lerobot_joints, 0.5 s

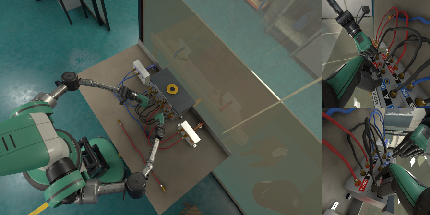R joints 94 36 -120 75 18 4 11, 679 -116 128, 82 -1 -57, 1 100 0, 0, tips 15 36 124, 16 58 126, 6 44 65, -10 42 57, -22 42 52. L joints 69 35 -75 87 58 -29 -51, 645 32 175, 81 1 -59, -1 100 1, 7, tips 15 -31 124, 16 -63 125, 6 -44 75, -10 -40 66, -22 -39 60. Torso joints 336. Base. Camera 321 -361 1354, 28 24 -93, 81 -58 9
{"right_j1.pos": 93.7, "right_j2.pos": 35.8, "right_j3.pos": -119.6, "right_j4.pos": 75.4, "right_j5.pos": 18.1, "right_j6.pos": 4.1, "right_j7.pos": 11.2, "right_grip.pos": 0, "right_thumb_x.pos": 15.1, "right_thumb_y.pos": 36.0, "right_thumb_z.pos": 124.2, "right_index_x.pos": 15.8, "right_index_y.pos": 57.7, "right_index_z.pos": 125.6, "right_middle_x.pos": 6.2, "right_middle_y.pos": 44.0, "right_middle_z.pos": 64.7, "right_ring_x.pos": -10.3, "right_ring_y.pos": 42.1, "right_ring_z.pos": 57.5, "right_little_x.pos": -21.9, "right_little_y.pos": 41.6, "right_little_z.pos": 52.2, "left_j1.pos": 69.2, "left_j2.pos": 35.0, "left_j3.pos": -75.5, "left_j4.pos": 86.7, "left_j5.pos": 57.6, "left_j6.pos": -28.6, "left_j7.pos": -51.3, "left_grip.pos": 7, "left_thumb_x.pos": 15.1, "left_thumb_y.pos": -31.0, "left_thumb_z.pos": 123.9, "left_index_x.pos": 15.7, "left_index_y.pos": -62.5, "left_index_z.pos": 125.4, "left_middle_x.pos": 6.4, "left_middle_y.pos": -43.7, "left_middle_z.pos": 74.6, "left_ring_x.pos": -10.2, "left_ring_y.pos": -40.4, "left_ring_z.pos": 65.6, "left_little_x.pos": -21.7, "left_little_y.pos": -39.2, "left_little_z.pos": 60.0, "t1.pos": 335.8, "forward.pos": 0.0, "left.pos": 0.0, "turn_left.pos": 0.0}

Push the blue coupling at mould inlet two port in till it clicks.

{"right_j1.pos": 93.8, "right_j2.pos": 32.3, "right_j3.pos": -121.5, "right_j4.pos": 68.5, "right_j5.pos": 18.9, "right_j6.pos": 8.1, "right_j7.pos": 12.9, "right_grip.pos": 0, "right_thumb_x.pos": 16.1, "right_thumb_y.pos": 46.3, "right_thumb_z.pos": 121.1, "right_index_x.pos": 17.8, "right_index_y.pos": 46.7, "right_index_z.pos": 121.6, "right_middle_x.pos": 6.2, "right_middle_y.pos": 45.0, "right_middle_z.pos": 63.7, "right_ring_x.pos": -10.3, "right_ring_y.pos": 43.1, "right_ring_z.pos": 56.5, "right_little_x.pos": -21.9, "right_little_y.pos": 41.6, "right_little_z.pos": 51.2, "left_j1.pos": 69.3, "left_j2.pos": 34.6, "left_j3.pos": -75.7, "left_j4.pos": 86.0, "left_j5.pos": 58.2, "left_j6.pos": -28.4, "left_j7.pos": -51.9, "left_grip.pos": 8, "left_thumb_x.pos": 15.1, "left_thumb_y.pos": -30.9, "left_thumb_z.pos": 123.9, "left_index_x.pos": 15.6, "left_index_y.pos": -62.7, "left_index_z.pos": 125.4, "left_middle_x.pos": 6.6, "left_middle_y.pos": -43.5, "left_middle_z.pos": 73.9, "left_ring_x.pos": -10.2, "left_ring_y.pos": -40.3, "left_ring_z.pos": 65.6, "left_little_x.pos": -21.4, "left_little_y.pos": -39.2, "left_little_z.pos": 60.0, "t1.pos": 335.9, "forward.pos": -0.3, "left.pos": 0.0, "turn_left.pos": 0.0}
